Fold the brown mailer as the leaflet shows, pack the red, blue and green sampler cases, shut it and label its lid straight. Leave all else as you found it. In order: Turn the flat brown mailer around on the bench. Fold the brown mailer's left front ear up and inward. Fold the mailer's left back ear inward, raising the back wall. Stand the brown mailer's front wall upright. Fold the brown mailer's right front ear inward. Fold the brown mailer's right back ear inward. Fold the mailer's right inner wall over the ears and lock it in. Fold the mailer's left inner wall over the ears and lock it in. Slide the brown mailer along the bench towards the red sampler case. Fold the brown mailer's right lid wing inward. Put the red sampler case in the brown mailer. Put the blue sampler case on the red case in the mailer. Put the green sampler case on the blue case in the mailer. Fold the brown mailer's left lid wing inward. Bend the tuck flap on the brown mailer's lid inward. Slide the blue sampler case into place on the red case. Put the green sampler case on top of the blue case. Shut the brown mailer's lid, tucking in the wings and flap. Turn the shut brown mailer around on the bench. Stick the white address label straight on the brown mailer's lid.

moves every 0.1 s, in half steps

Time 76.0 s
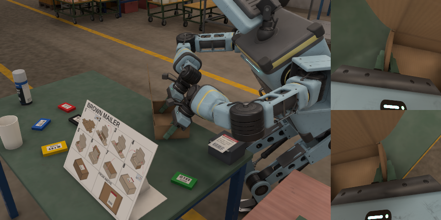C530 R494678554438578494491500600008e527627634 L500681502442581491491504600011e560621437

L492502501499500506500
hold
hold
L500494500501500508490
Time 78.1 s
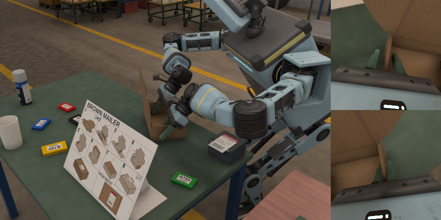C530 R484678551439578487480500598008e510626634 L495678499438577485479502598036e563621440

B520469536
B521467538
B522465541
B523463542
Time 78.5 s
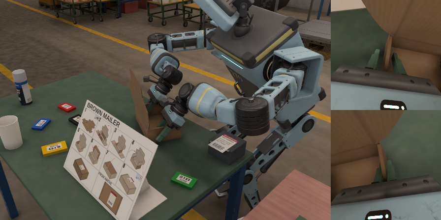C530 R474678545441578480468500595008e491626631 L492677496440577478468502595036e566621445

B524462543
B524462544
B524463544
B524463543
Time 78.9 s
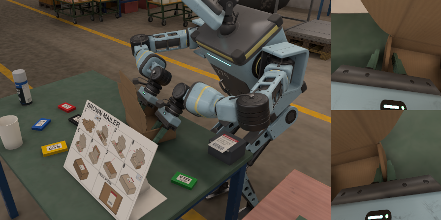C530 R464678538444578473456500590008e470626626 L488677492444577471456502590036e568621451

B523463542
B522465540
B521467538
B520469536
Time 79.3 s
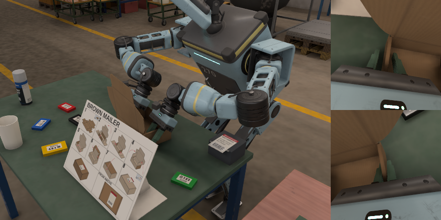C530 R455678531448578466446500584008e450626618 L484678487447577464446502584036e569621456

B518471533
B516474529
B514478525
B511481521
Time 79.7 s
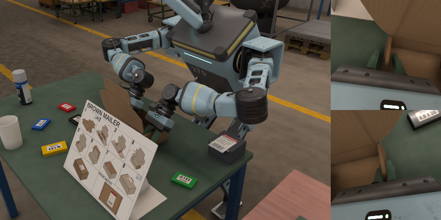C530 R450678525451578462439500579008e437626611 L482678484451577460439502579036e569621461

B509485517
B507489513
B504493509
hold
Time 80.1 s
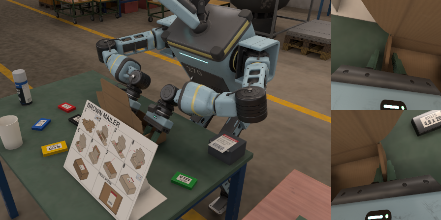C530 R448678523452578460436500577008e431626608 L482678483452577458436502577036e570621463

hold
hold
hold
hold
R491500515500496500500 L494502519502496500500
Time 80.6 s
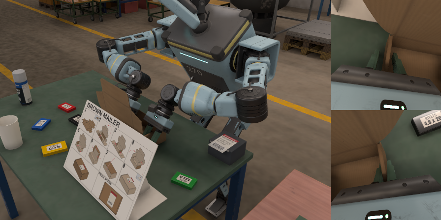C530 R448678523452578460436500577008e431626608 L482678483452577458436502577036e570621463

R483502532498492502500 L486502538504494502488
R474502545498492502500 L479502552504494502500
R473502547498494502500 L477500553502494500500
R470502543498494502500 L479500548500494500500
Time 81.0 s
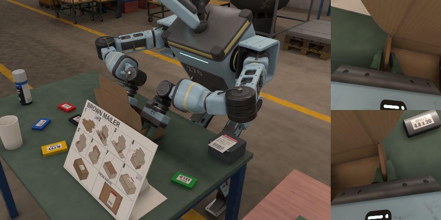C530 R443678531454578458433500574008e428626618 L478678492454578458433500574024e561623466

R476502537e491494549 L482500542
R484502522e495492529 L489500525500498500500
hold
R498502500 L500502500
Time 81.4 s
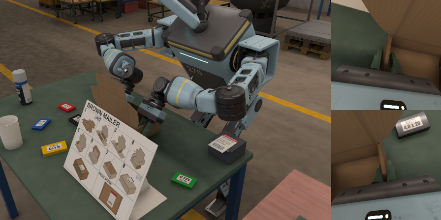C530 R440678536455578457431500573008e426625625 L475678498454578457431500572024e555623469

L500502500
R500500500498498502518 L500502500500500500484
R500488500 L502512500
R502470504 L504522500
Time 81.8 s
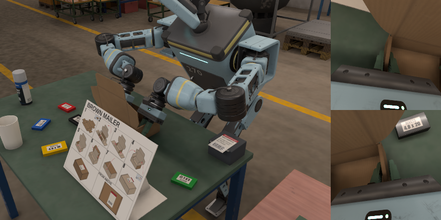C530 R440678536455578457431500572026e426624625 L476679498454578456431500572008e555624469

R516444516 L504520502
R529430529500498500507
R524426534498496500500e497458526
R505434530498494500515
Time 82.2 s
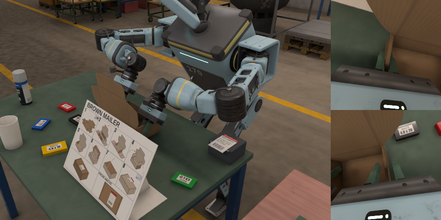C530 R444664541455577455430500571033e425618629 L476679498454577456431500572008e555624469

R468450519494488501500
R433464511490480501516
R412470509488476501500
R408472507488474503516
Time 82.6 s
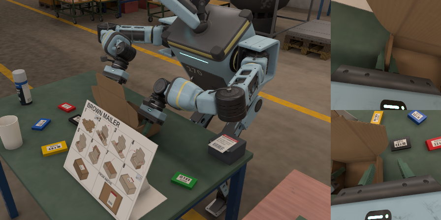C530 R433655545461574445421504561063e426615646 L476679498454577456431500572008e555624469

R408472505488476503500
R408472505490476503513e514492557
R413474499490478503500
R422478488490480503500
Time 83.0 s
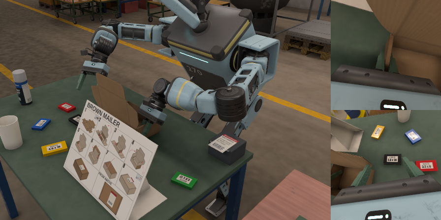C530 R414649546470569434411506546090e428615659 L476679498454577456431500572008e555624469

R440492464494488501500
R458502446
R492506457
R518502480500502502500
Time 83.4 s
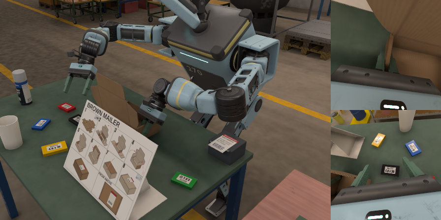C530 R405648537474567430409508541090e427615652 L476679498454578456431500572008e555624469

R537502506500506502500
R547508523500512500500e504496518
R555514529500520500500
R559516526502528500500
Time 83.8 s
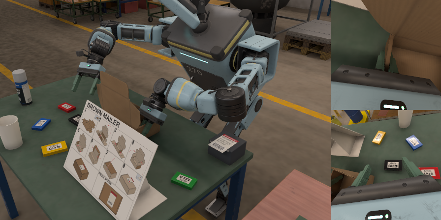C530 R413649542467566433413507549088e427615656 L476679498455578456431500572008e555624469

R558516518502532500500
R554516513502534500500
R551514505500534500500
R548514497500536500500e489500435
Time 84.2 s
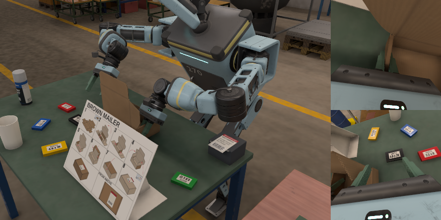C530 R425651545453567442427507568089e426617650 L476679498455578456431500572008e555624469

R545514489502536500500e491498414
R537514490502534502500e494502418 L502514500500500500518
R507514527500522502500e499506490 L502498500
R473514571502506500508e506504576 L504478504
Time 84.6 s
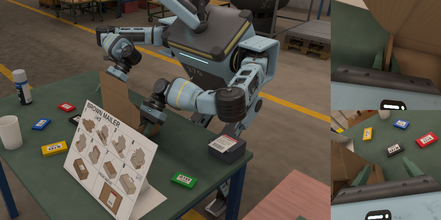C530 R431654546441566454444507582089e425617638 L476679498455578457430500572025e555624469

R453516591509494491500e514500619 L514450517
R448520584516486484500e524496612 L529436527498502500504
R438524559520482484500e523494584 L539434526
R425528538522482484505 L544442522500500500500
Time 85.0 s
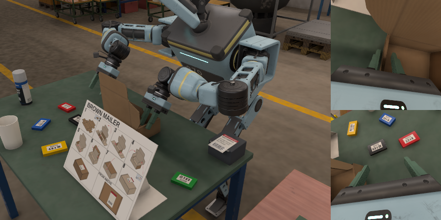C530 R419658563451576457438504578097e429616661 L481667502454578457431500573030e556617468

R411530519524482481500 L555456506
R404528504522482482500 L565468491
R401528498522482484500 L574478478
R401530498522482484504 L572486475
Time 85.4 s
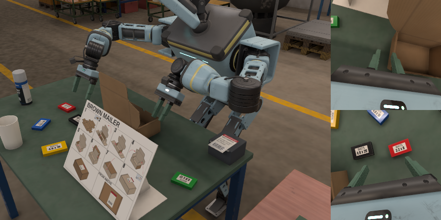C530 R400665565468588465428501569102e428616660 L495659502454578457431500572030e566613464

R401528500522484484500 L545492483
R408526501521484486500 L516498494
R438518500513490491500e491498451
R476508500e496494478
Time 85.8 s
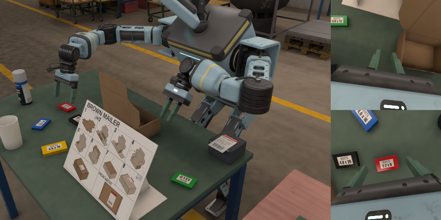C530 R382670564482595475421501561106e426617648 L501658500454578457431500572030e572613462

hold
R500498502500500502500
hold
hold
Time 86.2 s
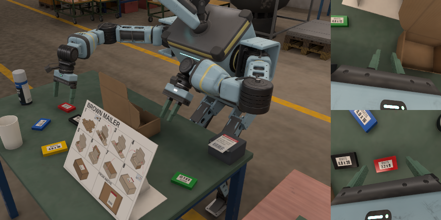C530 R382670564481595475420500561106e426616647 L501658500454578457431500572030e572613462

R500500500 L500500500
hold
R500500502
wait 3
R508526501500502500491
